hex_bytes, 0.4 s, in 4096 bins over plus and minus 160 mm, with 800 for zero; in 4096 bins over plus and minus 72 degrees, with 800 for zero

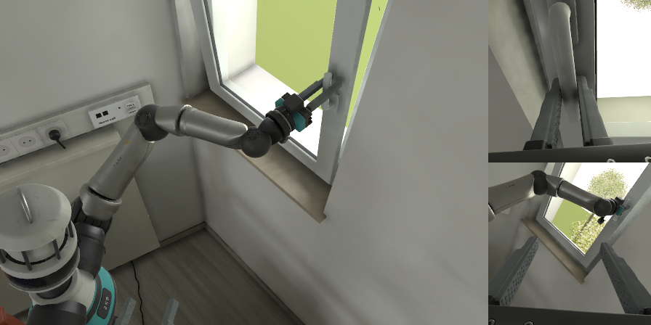R -159 707 213, 19 7 98, 90 -41 -15, 80. L 204 629 695, 77 -22 60, -62 -3 79, 18. Camera 2235, 0 80 59, 100 0 0

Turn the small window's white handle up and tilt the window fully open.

80080080080080080000081F81C8117F77FA7F666E
